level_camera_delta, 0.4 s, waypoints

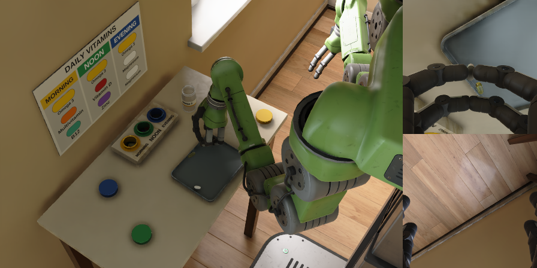R 450 1151 1158, 0 100 0, -93 0 -38, 126, tips 18 -74 147, 18 74 147, -18 74 147, -18 -74 147. L 8 1101 810, -22 97 -10, 37 -1 -93, 3, tips 18 10 131, 18 -9 131, -18 -6 129, -18 6 129. Base. Camera 1144, 0 80 60, 100 0 0

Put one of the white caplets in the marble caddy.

R500500500r500500500 L383489573500518501497t500494497i500507496m500506497r500494497 B500500500
